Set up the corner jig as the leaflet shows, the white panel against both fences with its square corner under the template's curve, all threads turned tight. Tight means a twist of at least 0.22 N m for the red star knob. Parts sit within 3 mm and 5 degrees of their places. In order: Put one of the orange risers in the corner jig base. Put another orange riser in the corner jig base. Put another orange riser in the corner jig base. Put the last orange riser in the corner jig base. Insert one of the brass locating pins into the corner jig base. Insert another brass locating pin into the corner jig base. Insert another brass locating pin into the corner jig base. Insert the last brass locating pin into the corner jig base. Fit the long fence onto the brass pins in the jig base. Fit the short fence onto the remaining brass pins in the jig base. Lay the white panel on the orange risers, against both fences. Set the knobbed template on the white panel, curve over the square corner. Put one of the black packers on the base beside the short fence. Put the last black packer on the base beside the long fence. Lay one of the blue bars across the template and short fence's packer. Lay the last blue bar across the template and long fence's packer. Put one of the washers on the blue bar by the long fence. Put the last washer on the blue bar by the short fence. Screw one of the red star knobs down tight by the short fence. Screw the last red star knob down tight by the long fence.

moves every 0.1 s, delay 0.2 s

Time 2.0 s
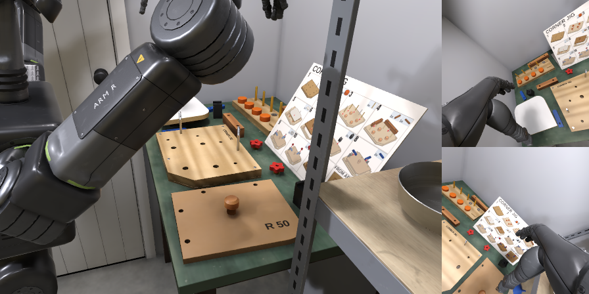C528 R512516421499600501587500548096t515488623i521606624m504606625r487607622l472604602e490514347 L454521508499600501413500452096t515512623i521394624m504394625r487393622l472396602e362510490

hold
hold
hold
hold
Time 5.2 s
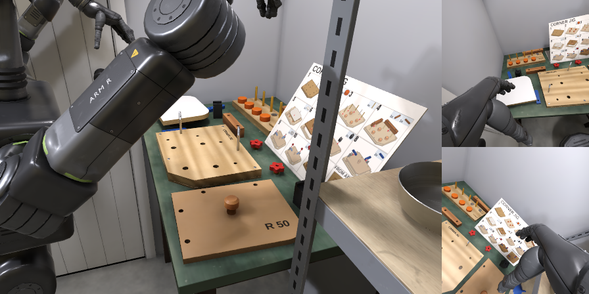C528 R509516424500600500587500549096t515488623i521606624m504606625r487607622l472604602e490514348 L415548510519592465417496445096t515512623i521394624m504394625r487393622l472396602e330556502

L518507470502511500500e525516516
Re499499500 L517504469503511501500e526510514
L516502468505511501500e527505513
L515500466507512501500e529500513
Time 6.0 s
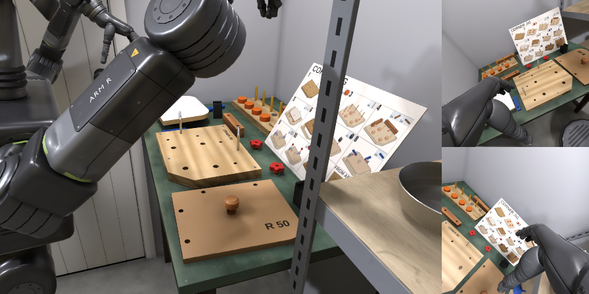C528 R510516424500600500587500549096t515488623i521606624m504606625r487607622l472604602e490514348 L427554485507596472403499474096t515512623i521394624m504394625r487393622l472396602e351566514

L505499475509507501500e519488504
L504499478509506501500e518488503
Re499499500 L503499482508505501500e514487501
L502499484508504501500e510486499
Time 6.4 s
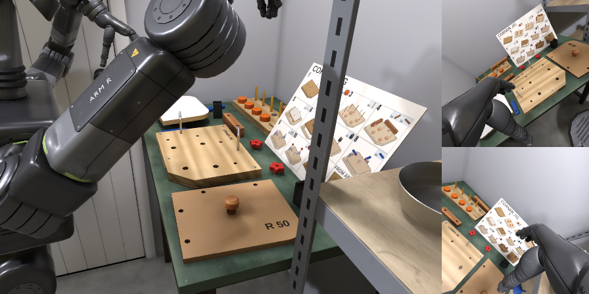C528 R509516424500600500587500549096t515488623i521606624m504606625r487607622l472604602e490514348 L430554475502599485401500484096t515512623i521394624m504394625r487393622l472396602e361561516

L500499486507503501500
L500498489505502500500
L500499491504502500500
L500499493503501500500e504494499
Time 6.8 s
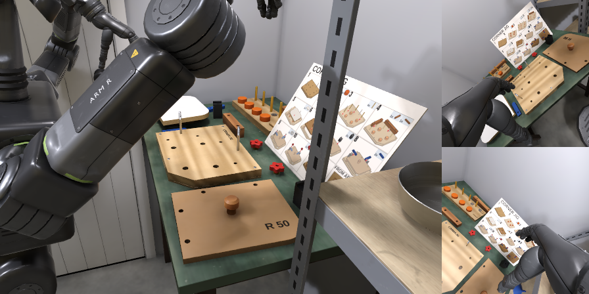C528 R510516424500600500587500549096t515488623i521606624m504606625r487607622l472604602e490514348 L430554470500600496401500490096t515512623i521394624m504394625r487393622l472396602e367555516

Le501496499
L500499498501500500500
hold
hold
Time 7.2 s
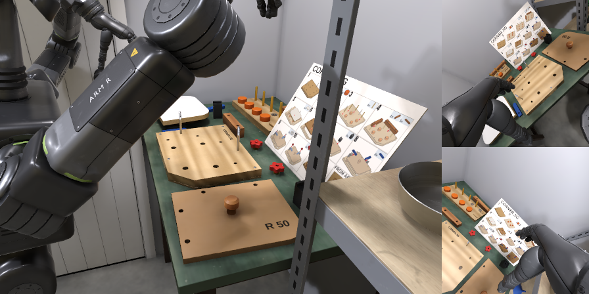C528 R509516424500600500587500549096t515488623i521606624m504606625r487607622l472604602e490513348 L431554468500600500400500491096t515512623i521394624m504394625r487393622l472396602e369553516

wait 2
L499498497
L499498496
hold
L500498498
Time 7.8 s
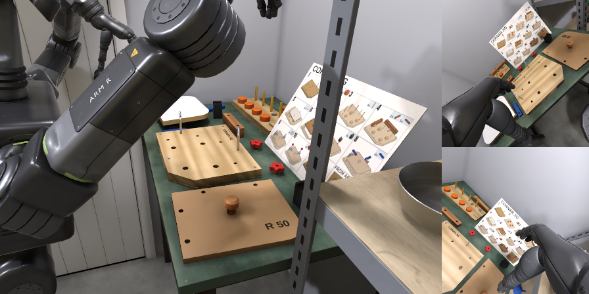C528 R509516424500600500587500549096t515488623i521606624m504606625r487607622l472604602e490514348 L430554468500600500400500491096t515512623i521394624m504394625r487393622l472396602e369553516

hold
hold
L510497502500496500500
L521495505500491500500
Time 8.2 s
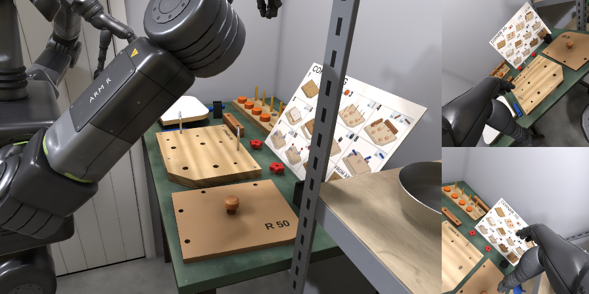C528 R509516424500600500587500549096t515488623i521606624m504606625r487607622l472604602e490514348 L431553468500600500400500491096t515512623i521394624m504394625r487393622l472396602e369553516

L531494508500487500500e521487498
L537493510500485500500e519482496
L540492511500484500500e517476493
L541492512501482500500e522477492
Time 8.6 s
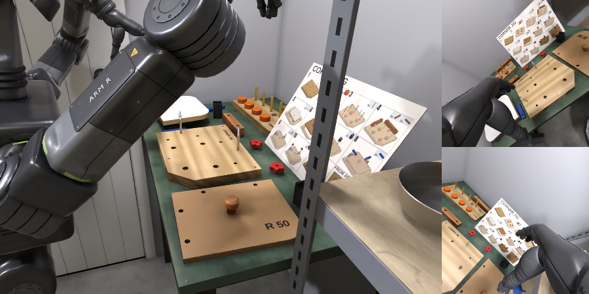C528 R510516424500600500587500549096t515488623i521606624m504606625r487607622l472604602e490513348 L441552471500600500403500477096t515512623i521394624m504394625r487393622l472396602e376550515

L541491513501482499500e524477490
L542491512501482499500e525478489
L542491512501482499500e523475486
L543491513500481499500e528478484
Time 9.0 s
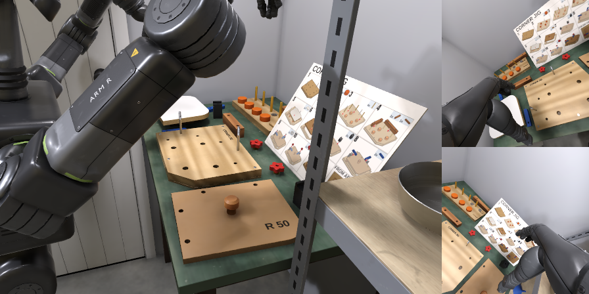C528 R510516424500600500587500549096t515488623i521606624m504606625r487607622l472604602e490513348 L458548476499600500412499453096t515512623i521394624m504394625r487393622l472396602e385540512

L542491513500482499500e531481483
L541492512501482500500e530480480
L537493511501484499500e527482480
L532497509501486499500e525490483
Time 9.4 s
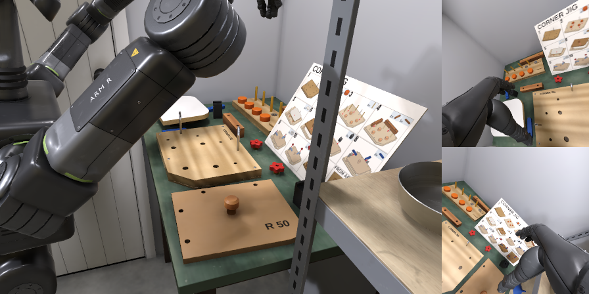C528 R510516424500600500587500549096t515488623i521606624m504606625r487607622l472604602e490513348 L477545482499600499428499431096t515512623i521394624m504394625r487393622l472396602e397531505

L521505506501491499500e517498491
L509513502500496499500
L502510501500498499500
hold
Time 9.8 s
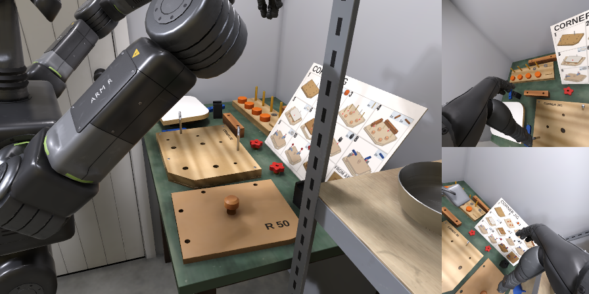C528 R510516424500600500587500549096t515488623i521606624m504606625r487607622l472604602e490513348 L489546485499600500440500420096t515512623i521394624m504394625r487393622l472396602e407526498

hold
hold
B500501499
B502508492
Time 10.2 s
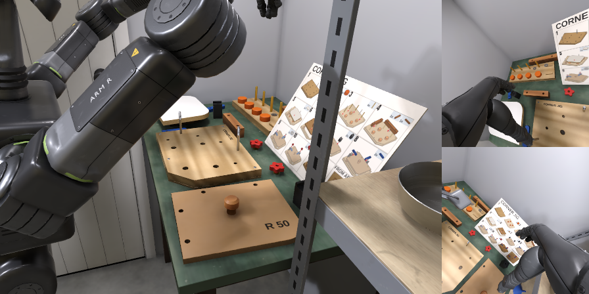C528 R509516424500600500587500549096t515488623i521606624m504606625r487607622l472604602e490513348 L489548486500600500441500419096t515512623i521394624m504394625r487393622l472396602e407527498

B507521480
B511535467
B514545457
B516548454
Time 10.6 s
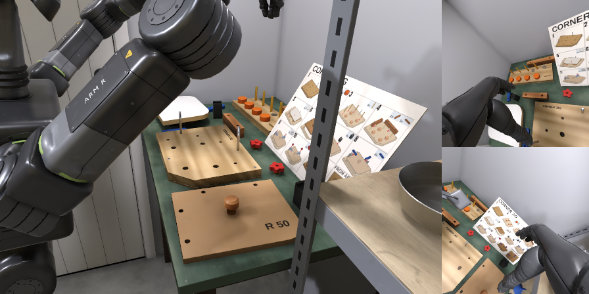C528 R510516423500600501589500545096t515488623i521606624m504606625r487607622l472604602e488513349 L492548486500600501438500422096t515512623i521394624m504394625r487393622l472396602e410527502

B516547455
B512539463
B508527474
B504512487
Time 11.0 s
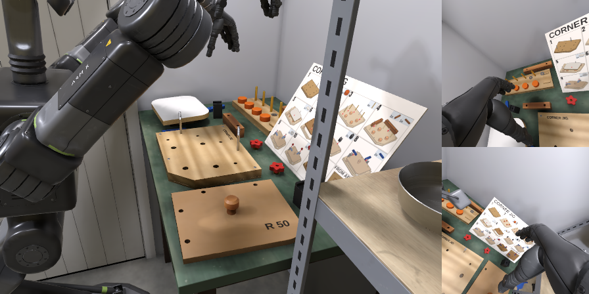C528 R511516432500600500595500532096t515488623i521606624m504606625r487607622l472604602e479513358 L502549496500600499428499431096t515512623i521394624m504394625r487393622l472396602e423527520

hold
hold
hold
hold
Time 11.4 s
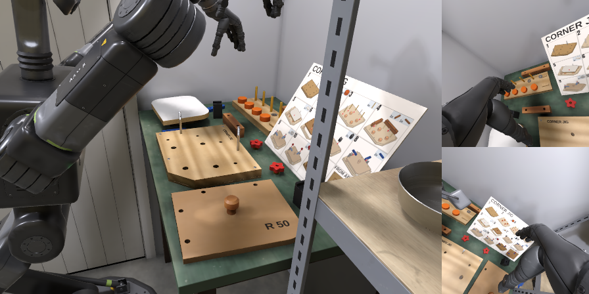C528 R512516430500600500596500529096t515488623i521606624m504606625r487607622l472604602e476514360 L505548495500600500425500433096t515512623i521394624m504394625r487393622l472396602e428526525

hold
hold
hold
hold
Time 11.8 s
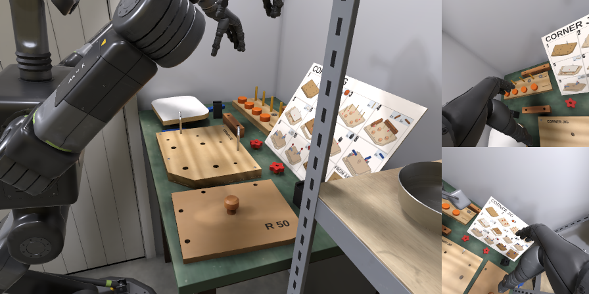C528 R512516431500600500596500529096t515488623i521606624m504606625r487607622l472604602e476513361 L505548496500600500426500433096t515512623i521394624m504394625r487393622l472396602e428527526

R499499498
Li501500500r500505501
Lm501500500r500528499l501515506
Li502500500m502500500r501560478l505546502
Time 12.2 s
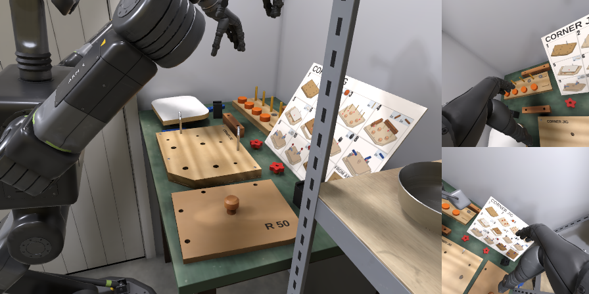C528 R512516431500600500596500529096t515488623i521606624m504606625r487607622l472604602e476513361 L505548496500600500426500433096t515512623i521394624m504394625r487393622l472396602e428527526

Lr502558452l507563477
L499499499r504532448l506546454
Lr502507468l503517460
Lr500500489l501501482
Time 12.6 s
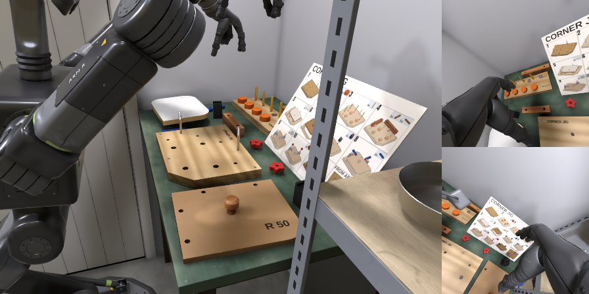C528 R512516431500600500596500529096t515488623i521606624m504606625r487607622l472604602e476513361 L505548496500600500426500433096t515512623i523395624m506394625r490459587l477455593e428527526

Ll500498495
L500502503500499500500t500496501i500507501m500504500r500500499l501499496
L502508513500496500500t500490501i500513501m500510500
L505515524500494500500t500489501i501514501m500512500
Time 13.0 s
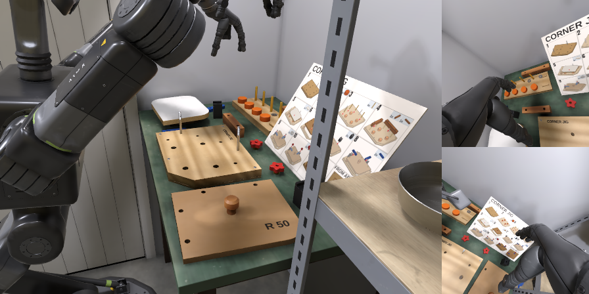C528 R512516431500600500596500529096t515488623i521606624m504606625r487607622l472604602e476513361 L505548496500600500426500433096t515512623i523395624m506394625r490460567l478461562e428527526

L507520534500492500500t500488500i501511500m500512500
L508525539500490500500t500489500i500504500m500511500
L508527542500489500500t500494500i500504500m500505500
L508527542501489500500i500501500m501500500e497513509
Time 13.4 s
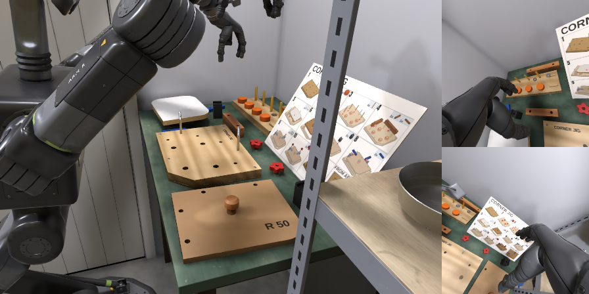C528 R512516431500600500596500529096t515488623i521606624m504606625r487607622l472604602e476513361 L508556508500600500433499426073t515498624i524412626m506408625r490460566l479461560e427531529

L509527543501488499500t500493500i500504500m500502500r500500499l500500499
L509527542501488499500t500499500i500499500m500501500r500499500l500501500
L509528543500489500500t500494500i500502500m500504500r500500499l500500499
L509527543500489500500t500502500i500499500m500501500r500500501l500500501
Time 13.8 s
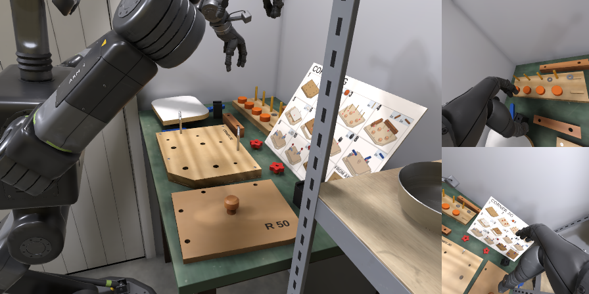C528 R512516431500600500596500529096t515488623i521606624m504606625r487607622l472604602e476514361 L512568526500600500446500416062t515491624i524414626m506412625r490460566l479461559e426537533

L509527542501489499500
L509527541501489499500e509513499
L509527542501489500500e512511496
L509526542501489500500l500500499
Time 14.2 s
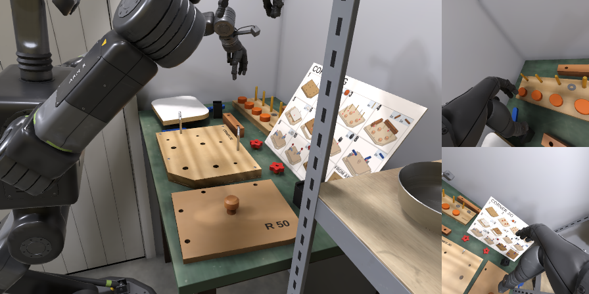C528 R512516431500600500596500529096t515488623i521606624m504606625r487607622l472604602e476513361 L517581545500600500461500408062t515491624i524414626m506414625r490460566l479461560e429544535

L509527542501489500500
L508527537501490499500
L506527527501492499500
L504525516501495499500
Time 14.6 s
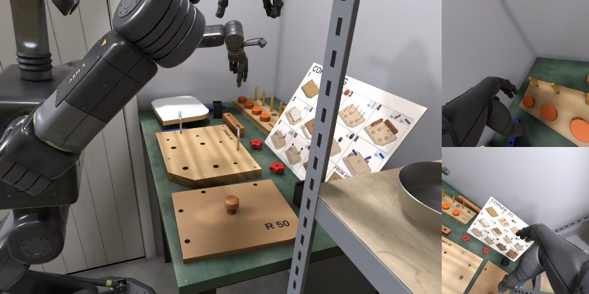C528 R512516431500600500596500529096t515488623i521606624m504606625r487607622l472604602e476513361 L521593564499600500476500403063t515492624i524414626m506414625r490460567l478461559e435550532

L502521507
L500515500
L499507498500500500500
hold
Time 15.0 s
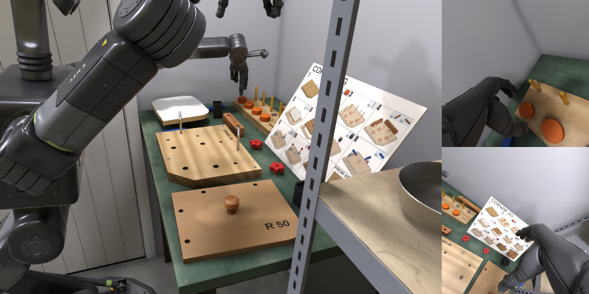C528 R512516431500600500596500529096t515488623i521606624m504606625r487607622l472604602e476513361 L523604571500600500483500402063t515492624i524414626m506414625r490460567l478461559e440557529

hold
L500506497t500498500i500501500m500502500
L501513497t500495500i500504500m500505500
L501515498m500505500
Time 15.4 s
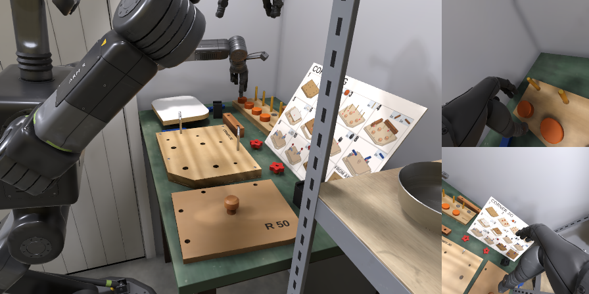C528 R512516431500600500596500529096t515488623i521606624m504606625r487607622l472604602e476513361 L523606571500600500483500402063t515492624i524414626m506414625r490460567l478461559e440558529

L500513499t500495500i500504500m500505500
L499507499t500496500i500505500m500505500
Lt500496500i500505500m500505500
L499498498t500496500i500505500m500505500
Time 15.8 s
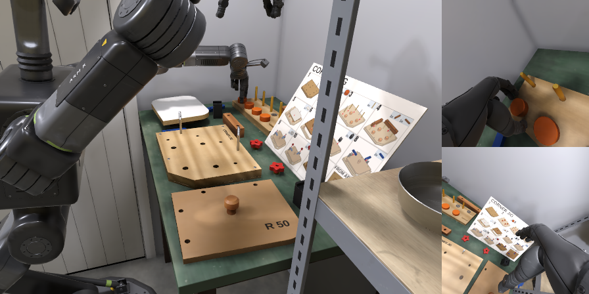C528 R512516431500600500596500529096t515488623i521606624m504606625r487607622l472604602e476513361 L523613570500600500483500402052t515487624i524418626m506420625r490460567l478461559e441562529

Lt500496500i500505500m500505500
Lt500496500i500506500m500505500
L499498499t500496500i500506500m500505500
Lt500496500i500506500m500499500
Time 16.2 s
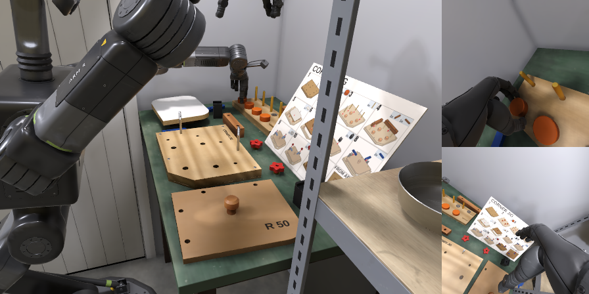C528 R512516431500600500596500529096t515488623i521606624m504606625r487607622l472604602e476513361 L523613570500600500483500402041t515482624i524425626m506426625r490460567l478461559e440562529

Lt500496500i500500499m500499500
Lt499496500
Lt500497499i499505499m500503499r500500499
Lt501490498i499510499m500507498r500500497l501500498
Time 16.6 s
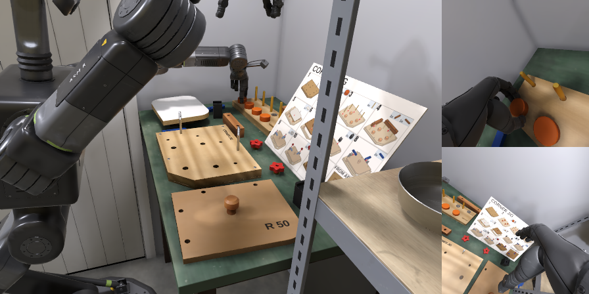C528 R512516431500600500596500529096t515488623i521606624m504606625r487607622l472604602e476513361 L523613570500600500483500402036t515478625i524427625m506426626r490460567l478461559e440562530

Lt501487496i499512498m500509497
Lt501486497m500508498r500500497l501500497
L499497498r500500497
L499490498r500500497l501500497
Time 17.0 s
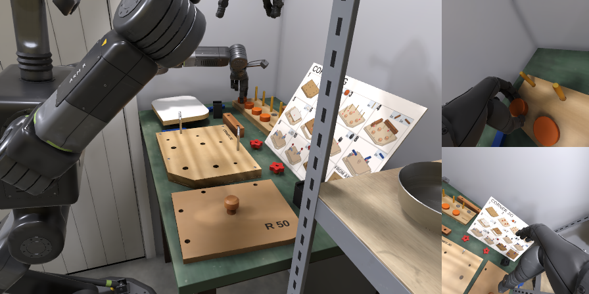C528 R512516431500600500596500529096t515488623i521606624m504606625r487607622l472604602e476513361 L523613570500600500483500402033t515477624i524429625m506429625r490460564l479461558e440562529

L499482498t502484496i498511498m500508498r500500497
L499472498t502486497i498510498m500506498r500500497l500500498e501485495
L498465497i499509498r500500497l500500498
L495457492
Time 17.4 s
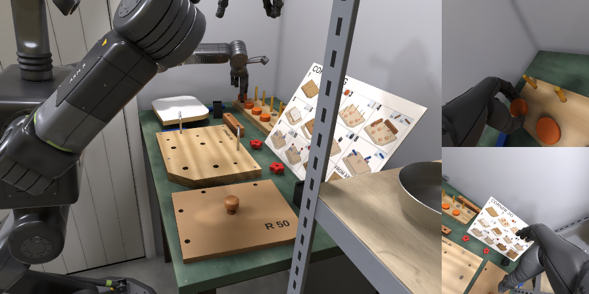C528 R512516431500600500596500529096t515488623i521606624m504606625r487607622l472604602e476513361 L523608570500600500483500402032t515477624i524430625m506429625r491460560l480461554e440560529

L490456483500501500500r499499498l500499498
L482463470500503500500
L476476458500504500500t501484496i498510498m500506498
Re501501501 L472488452500504500500t501482496i498511498m500507498r500498499l500499499e472489517
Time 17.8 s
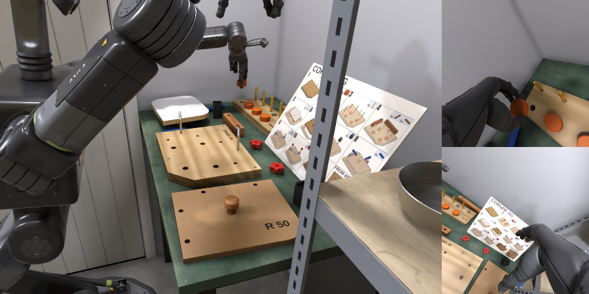C528 R512516431500600500596500529096t515488623i521606624m504606625r487607622l472604602e476513361 L521591565500600500481500402032t516477624i524430625m506429625r490460558l479460552e438552530

L472495450500504500500t502480495m500508498e477492513
L471498449499504501500t502479494i498512497m500509497e481495510
L471499448499504501500r500499499l500499500e485495507
L471500448499504501500
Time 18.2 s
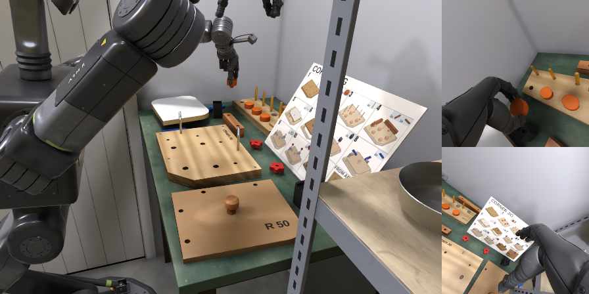C528 R512516431500600500596500529096t515488623i521606624m504606625r487607622l472604602e476513361 L509586546501600501475501403032t515477624i524430626m506429625r490458556l478459551e426546537

L472499448499504501500
L472500449499504501500
L472499449499504501500e497483495
L472499449499504501500e497470489
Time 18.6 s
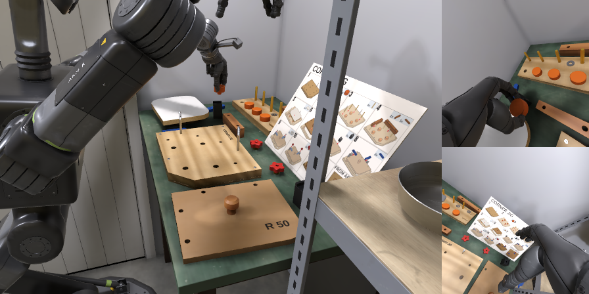C528 R512516431500600500596500529096t515488623i521606624m504606625r487607622l472604602e476513361 L497586524501600501470501405032t515477624i524430626m506429625r490457556l478458551e421545540

L471499448500505501500e499465484
L471499447500505501500e502465480
L472499448499504501500e506472480
L472500449499504501500e508473477
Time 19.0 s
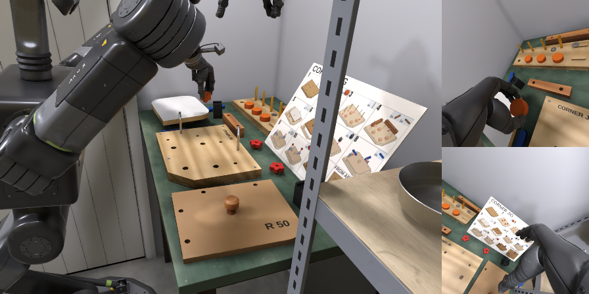C528 R512516431500600500596500529096t515488623i521606624m504606625r487607622l472604602e476514361 L484586503501600501463501407032t515477624i524430626m506429625r490457556l478458551e419535536

L472500449499504501500e509472473
L472501449499504501500e513476471
L472505449499504500500e517482470
L475516454499503500500
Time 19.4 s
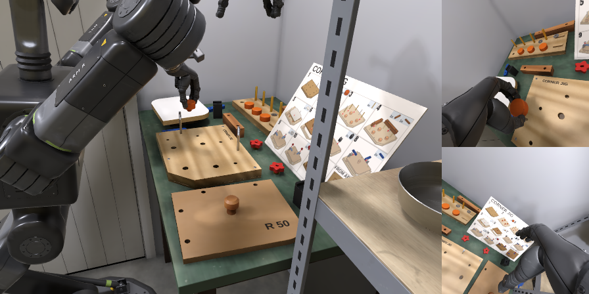C528 R512516431500600500596500529096t515488623i521606624m504606625r487607622l472604602e476513361 L472586482500600501458501409032t515477624i524430626m506429625r490457556l478458551e422522526

L479527462500503501500
L487535476
L494536490499501501500
L498530497
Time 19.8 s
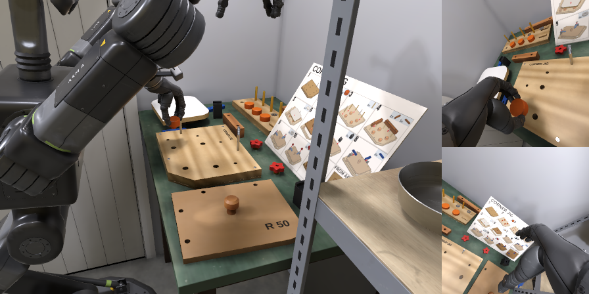C528 R512516431500600500596500529096t515488623i521606624m504606625r487607622l472604602e476514361 L462595464500600501453501412032t515477624i524430626m506429625r490457556l478458551e431517513

L498522500
L498510500
Lt501486497i499509498m500506499
L499499499
